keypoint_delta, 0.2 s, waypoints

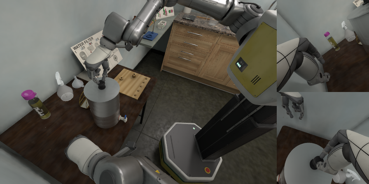R -137 393 422, 0 100 0, -75 0 -66, 4, tips 16 36 134, 17 65 136, 7 47 80, -11 44 71. L -156 487 152, -32 93 19, 80 38 -46, 16, tips 15 -28 134, 16 -74 135, 7 -46 80, -11 -44 71. Base. Camera 710, 6 73 68, 100 -9 0

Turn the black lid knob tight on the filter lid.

R500507501502500489501500508t500501500i500502500m500500500r500500500 L499500500504502498497499502t500501500i500500500m500500500r500501499 B500500500
